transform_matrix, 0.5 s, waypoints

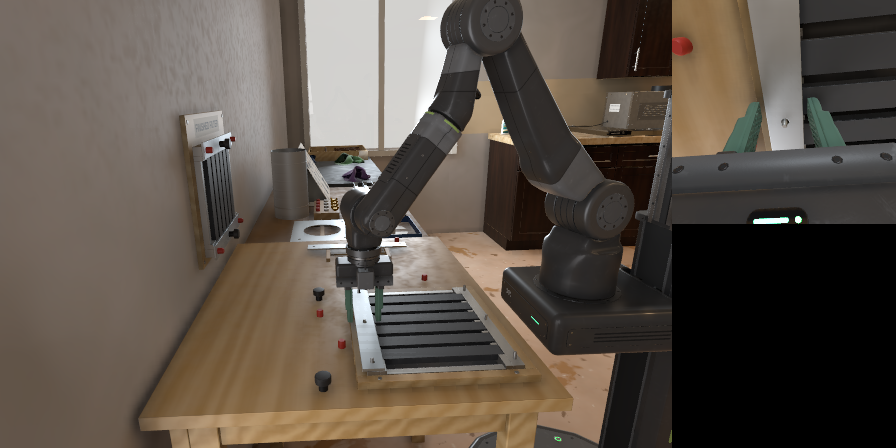R 524 48 35, 0 0 -100, -100 -1 0, 46. Base. Camera 591 824 464, -2 -96 -29, -100 3 -3
matrix: 0.005 -1.000 0.001 0.524 -1.000 -0.006 -0.002 0.048 0.002 -0.001 -1.000 0.035; gripper: 0.046
base: 0.000 0.000 0.000

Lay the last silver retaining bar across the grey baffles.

matrix: -0.107 -0.994 0.001 0.521 -0.994 0.107 -0.003 0.014 0.003 -0.001 -1.000 0.060
